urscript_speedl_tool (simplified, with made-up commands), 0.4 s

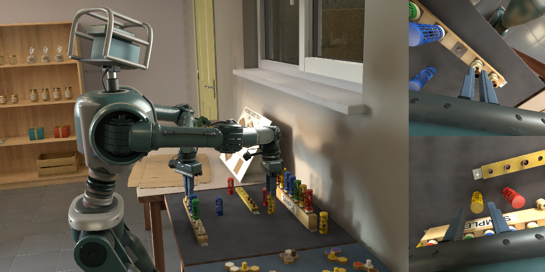R 213 583 1564, -1 100 -1, -18 0 98, 41. L -86 596 1622, -1 100 0, -64 0 77, 10. Base. Camera 670, -1 23 97, 100 5 0

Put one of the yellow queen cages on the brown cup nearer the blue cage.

right: speedl(in_tool([-0.002, 0.001, 0.009, 0.00, 0.00, 0.00]), a=5)
right: rq_move(159)
left: speedl(in_tool([-0.001, -0.001, 0.009, 0.00, 0.00, 0.00]), a=5)
left: rq_move(235)
set_base([0.000, 0.000, 0.000])
